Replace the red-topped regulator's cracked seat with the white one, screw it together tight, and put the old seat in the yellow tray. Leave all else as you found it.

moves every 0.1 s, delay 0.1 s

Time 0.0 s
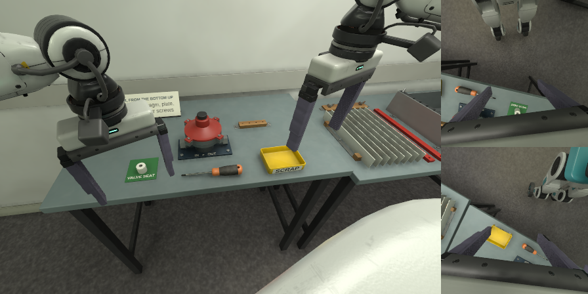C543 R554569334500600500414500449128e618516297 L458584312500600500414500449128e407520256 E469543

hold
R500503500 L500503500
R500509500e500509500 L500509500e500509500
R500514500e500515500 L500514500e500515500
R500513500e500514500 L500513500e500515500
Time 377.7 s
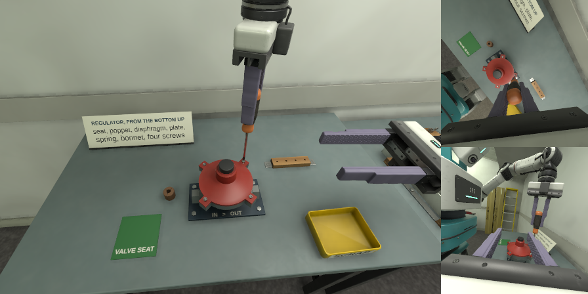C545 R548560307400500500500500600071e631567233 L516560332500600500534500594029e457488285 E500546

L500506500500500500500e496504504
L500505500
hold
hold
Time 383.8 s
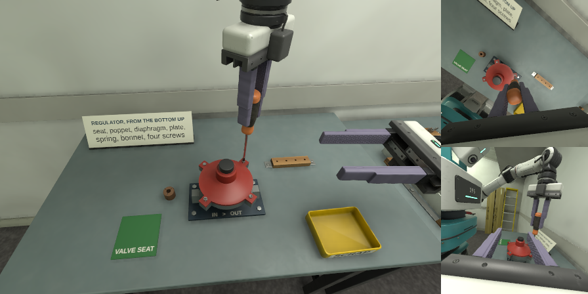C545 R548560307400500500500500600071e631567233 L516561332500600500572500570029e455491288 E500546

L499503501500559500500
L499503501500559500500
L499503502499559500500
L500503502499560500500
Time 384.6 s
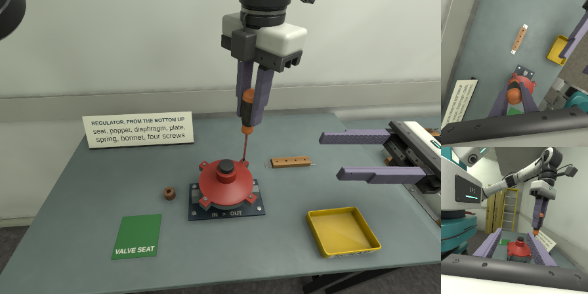C545 R548560307400500500500500600071e631567233 L516561332500600500554501416029e452499294 E500546

L500503501500559500500
L500503501499559500500
L501503501499559500500
L501503501500559500500
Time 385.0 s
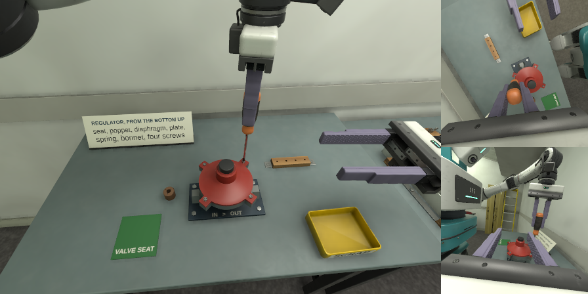C545 R548560307400500500500500600071e631567233 L516561333500600500470500405029e451502295 E500546

L501503500500560500500
L500503500500560500500
L500503500500559500500
L500503500500559500500e499505502
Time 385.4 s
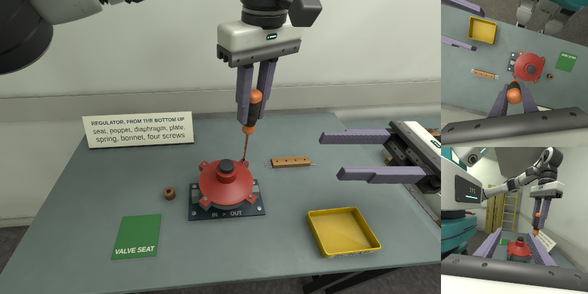C545 R548560307400500500500500600071e631567233 L516561332500600500407500463029e451506297 E500546

L500503500500559500500
L500502500500555500500
L500499500500535500500
L500495500500509500500
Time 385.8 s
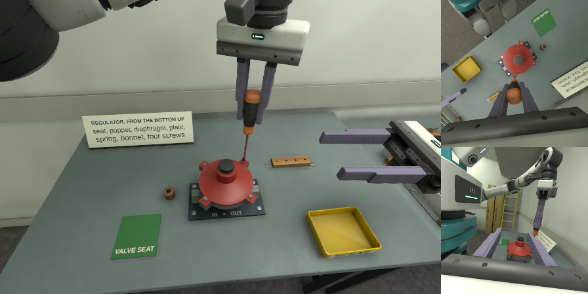C545 R548560307400500500500500600071e631567233 L516561332500600500409500542029e451508297 E500546

L500494501500478500500
L500497501500454500500
L500500501500444500500
L500500501500442500500
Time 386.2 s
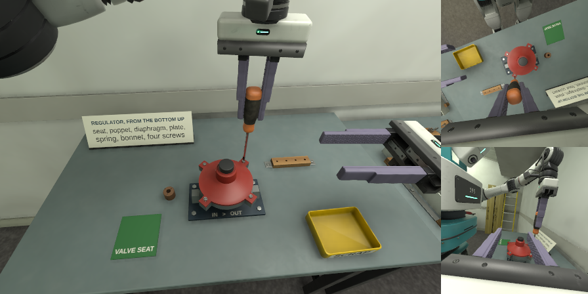C545 R548560306400500500500500600071e631567233 L516560332500600500400500501029e452507297 E500546

L499499501500442500500e500492497
L499499501500442500500
L499500500500442500500
L499501500500443500500
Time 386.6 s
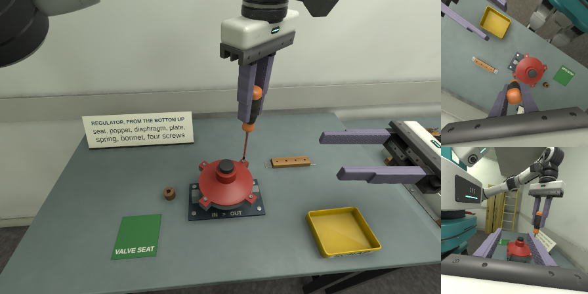C545 R548560307400500500500500600071e631567233 L516560333500600500445500417029e452504296 E500546

L499500500501443500500
L499499500501442500500e499489495
L499499500500442499500
L499499499500442499500
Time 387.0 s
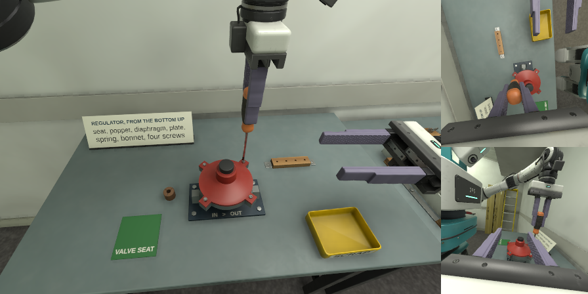C545 R548561307400500500500500600071e631567233 L516560333500600500518501402029e452501294 E500546

L499500499500442500500
L500500499500442500500
L500500499500442500500
L500500499500442500500e504489492
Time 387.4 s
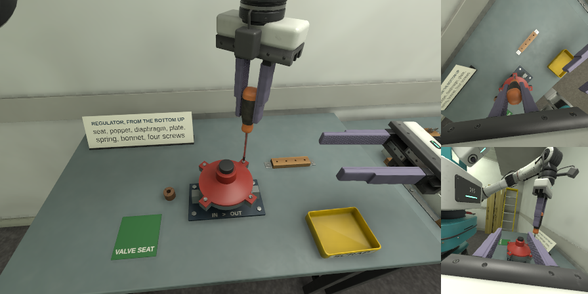C545 R548561306400500500500500600071e631567233 L515560332500600500587500452029e452498293 E500546

L500499499500442500500
L500499499500442500500
L501500499500442500500
L501500499500442500500
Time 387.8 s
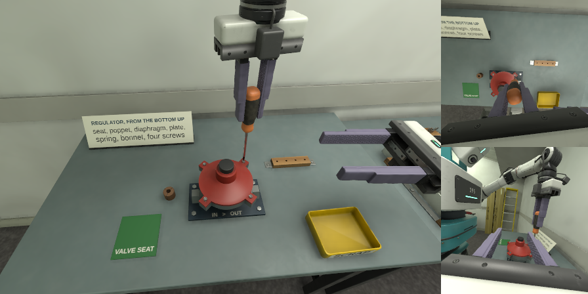C545 R548560306400500500500500600071e631567233 L516560332500600500593500537029e453493290 E500546

L501500500500442500500
L501501499499446500500
L501504500500467500500
L500506500500489500500
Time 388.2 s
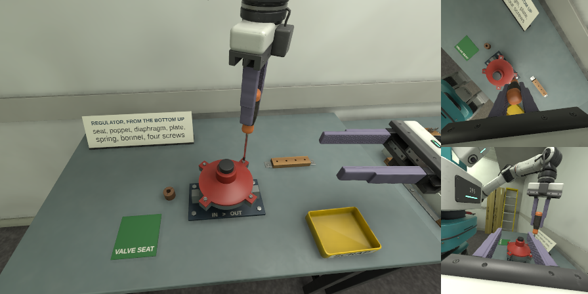C545 R548560306400500500500500600071e631567233 L516560332500600500537500593029e456490287 E500546

L499505500
hold
L500503500
hold
L500503500500504500500
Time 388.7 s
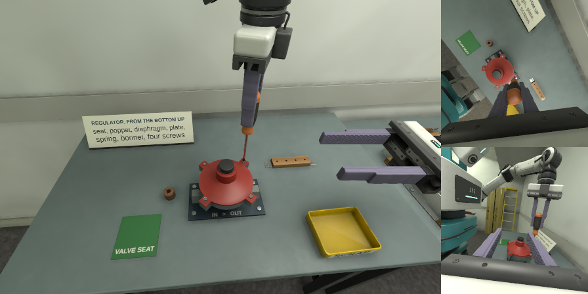C545 R548560307400500500500500600071e631567233 L516561332500600500533500594029e456490287 E500546

L500503500500525500500e498502502
L499503500500547500500
L499503501500557500500
L499503501499559500500
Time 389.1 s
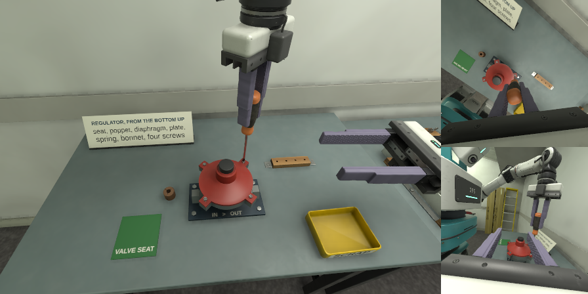C545 R548560307400500500500500600071e631567233 L516561332500600500572500569029e455491288 E500546

L499503501499559500500
L499503501500559500500
L499503501500559500500
L500503501500559500500e497509506
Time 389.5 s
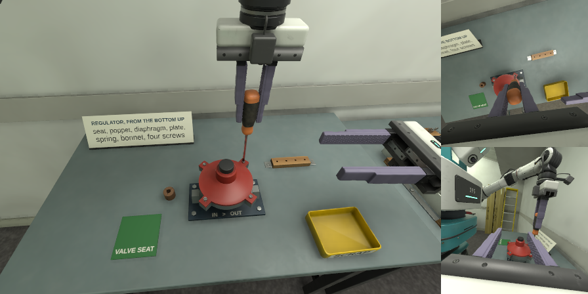C545 R548560307400500500500500600071e631567233 L516561332500600500599500488029e453495291 E500546

L500503502499559500500
L500503502499559500500
L500503501500559500500
L500503501500560500500
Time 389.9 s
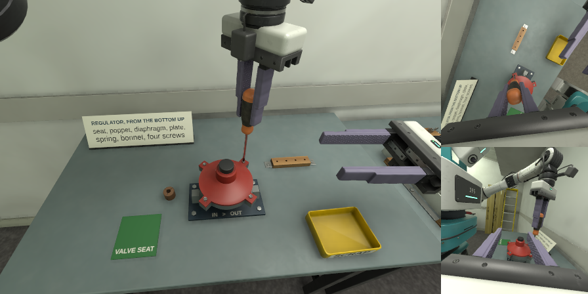C545 R548560307400500500500500600071e631567233 L516561332500600500555500416029e452499294 E500546

L500503501500560500500
L500503501500559500500e498506503
L500503501500559500500
L501503500500559500500
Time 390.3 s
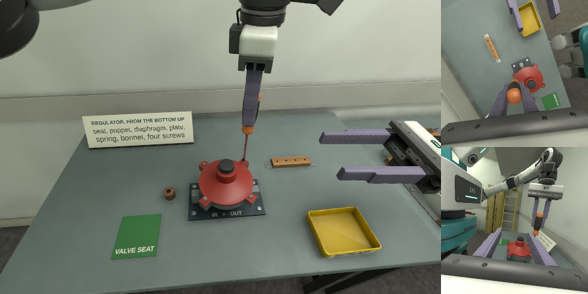C545 R548560307400500500500500600071e631567233 L516561333500600500469500405029e451502295 E500546

L501503500500559500500
L501503500500559500500
L500503500500559500500
L500503500500559500500
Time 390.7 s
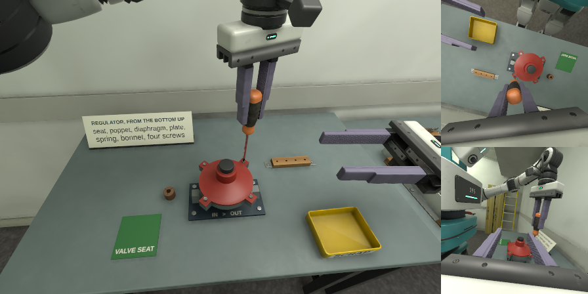C545 R548560307400500500500500600071e632567233 L516561332500600500407500463029e451506297 E500546

L500503500500559500500
L500502500500555500500
L500499500500535500500
L500495500500509500500
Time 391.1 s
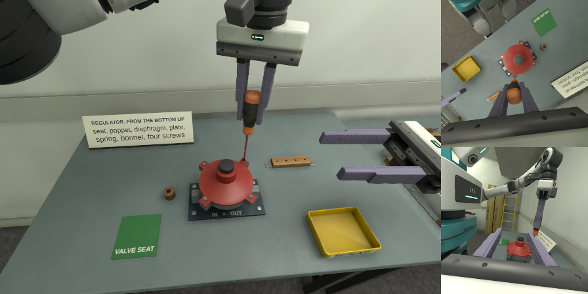C545 R548560307400500500500500600071e631567233 L516561332500600500409500541029e451509298 E500546

L500494501500479500500e502492497
L500497501500455500500
L500499501500444500500
L500500501500442500500
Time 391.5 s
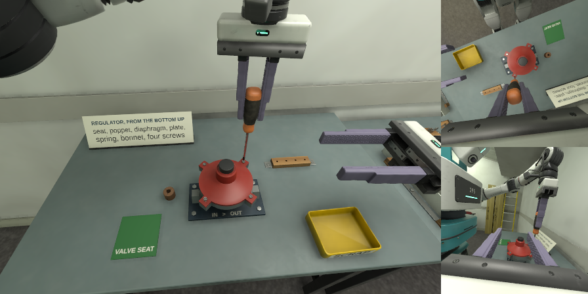C545 R548560307400500500500500600071e631567233 L516560332500600500400500501029e451507297 E500546

L499500501500442500500
L499500501500442500500
L499499500500442500500
L499499500500442500500e499490495
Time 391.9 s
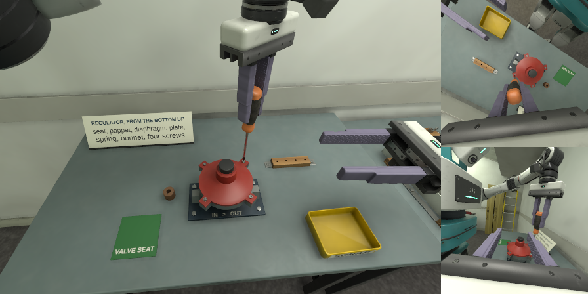C545 R548560306400500500500500600071e631567233 L516560333500600500436500423029e452505296 E500546

L499500500500442500500
L499500500501442500500
L499500499500442500500
L499499499500442500500
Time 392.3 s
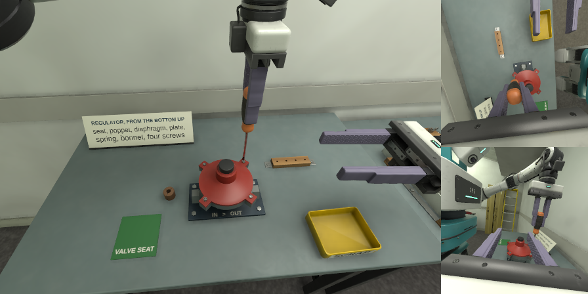C546 R548560306400500500500500600071e631567233 L516560333499600500518500402029e452501294 E500546

L500500500500442500500
L500500499500442500500
L500499499501442500500e501489494
L500499499501442500500
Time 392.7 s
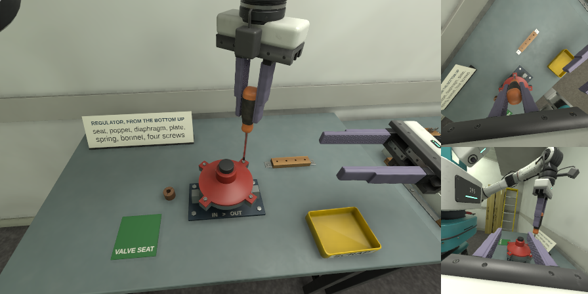C546 R548560306400500500500500600071e631567233 L516560332500600500588500452029e452498293 E500546

L500500499500442500500
L500500499499443500500
L501500499500443500500e506489492
L501500499500442500500
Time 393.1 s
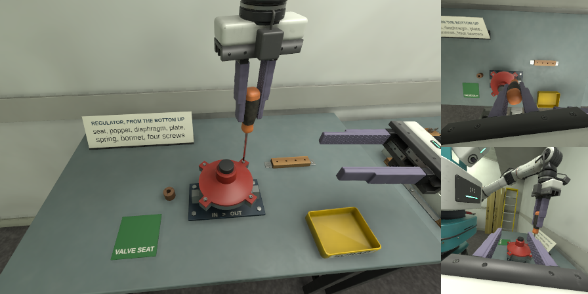C546 R548561306400500500500500600071e631567233 L516560332500600500593500537029e453494290 E500546

L501500499500442500500
L500501500500446500500
L500504500500466500500
L500506499
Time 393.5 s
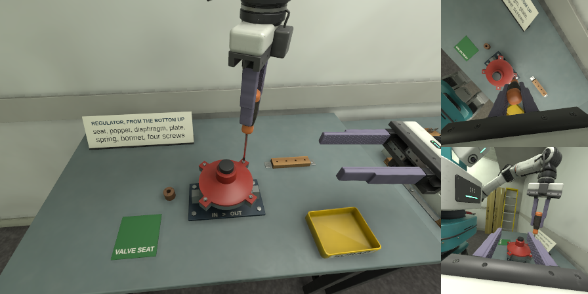C546 R548561306400500500500500600071e631567233 L516561332500600500537500593029e455490287 E500546

L500505500
hold
hold
L500503500500525500500
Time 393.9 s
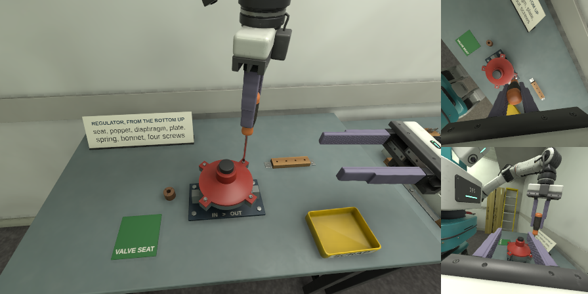C545 R548561307400500500500500600071e631567233 L516562332500600500533500594029e456490287 E500546

L499503500500549500500
L499503501500558500500
L499503501500559500500
L499503501500559500500e496509506
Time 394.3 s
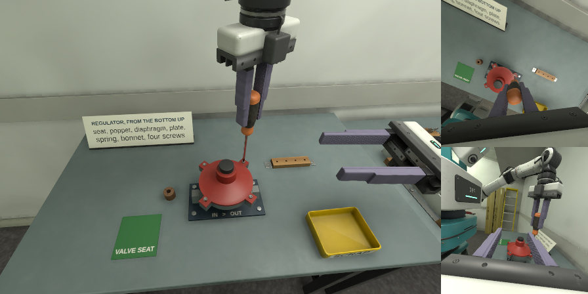C545 R548561307400500500500500600071e631567233 L516562332500600500586500552029e454493289 E500546

L499503501500559500500
L500503501500559500500
L500503502500559500500
L500503502499560500500
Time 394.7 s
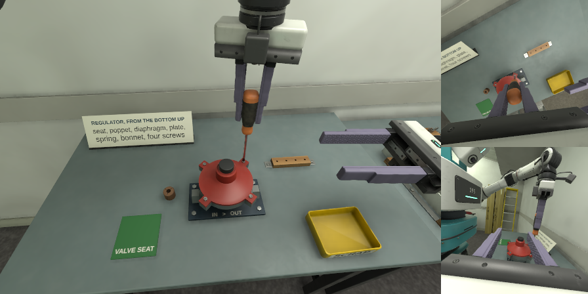C545 R548560307400500500500500600071e632567233 L516561332500600501595500467029e452496292 E500546

L500503502500560500500
L500503501500559500500
L500503501500559500500e498507504
L500503501500559500500
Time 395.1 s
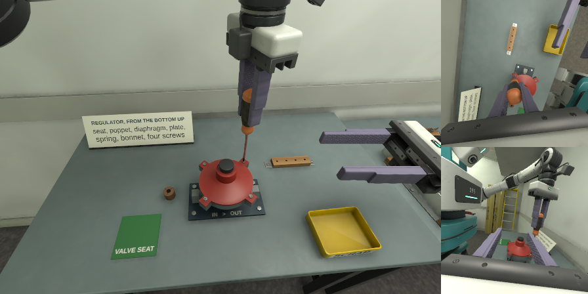C545 R548560307400500500500500600071e632567233 L516561332500600500534500406029e451500294 E500546

L501503501500559500500
L501503501500559500500
L501503501500559500500
L501503500500559500500
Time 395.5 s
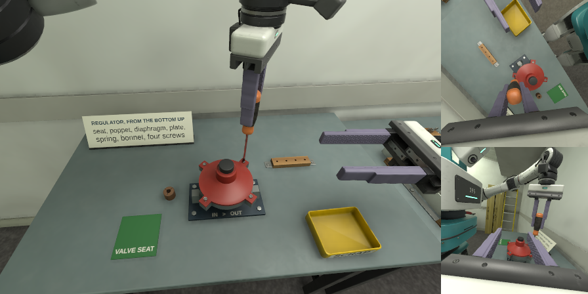C545 R548560307400500500500500600071e631567233 L516562333500600500450500414029e451504296 E500546

L501503500500559500500
L501503500500559500500
L500503500500559500500e499506503
L500503500500560500500
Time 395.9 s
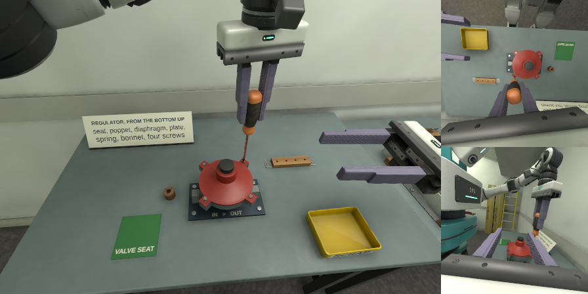C545 R548560307400500500500500600071e631567233 L516562332500600500401500484029e451507297 E500546

L500502500500556500500
L500499500500535500500
L500495500500509500500
L500494501500478500500
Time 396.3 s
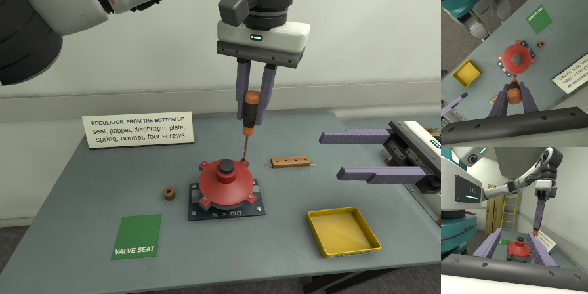C546 R548560306400500500500500600071e631567233 L516561332500600500411500545029e451509298 E500546

L500497501500454500500
L500500501500444500500e500493497
L499500501500442500500
L499499501500442500500
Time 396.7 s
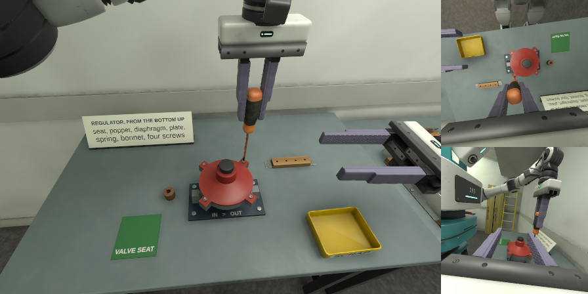C546 R548560306400500500500500600071e631567233 L516560332500600500402500479029e452506297 E500546

L499499501500442499500
L499500500500442499500
L499500500500442500500e500491496
L499500500500442500500
